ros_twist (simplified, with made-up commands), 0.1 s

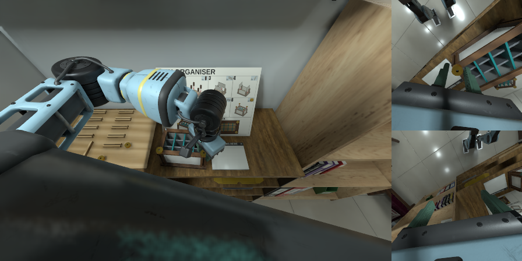R 290 -321 359, 0 0 -100, 0 100 0, 110. L 358 46 119, 0 0 -100, 62 79 0, 35. Base. Head 15 53. Camera 141 19 543, 58 15 -80, 26 -97 0

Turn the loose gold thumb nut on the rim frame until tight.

right_twist: {linear: {x: 0.000, y: 0.000, z: 0.000}, angular: {x: 0.00, y: 0.00, z: 0.00}}
right_gripper: {position: 0.110}
left_twist: {linear: {x: -0.002, y: -0.003, z: -0.001}, angular: {x: 0.00, y: -0.01, z: 2.01}}
left_gripper: {position: 0.035}
cmd_vel: {linear: {x: 0.000, y: 0.000}, angular: {z: 0.00}}
head: {pan: 0.00, tilt: 0.00}
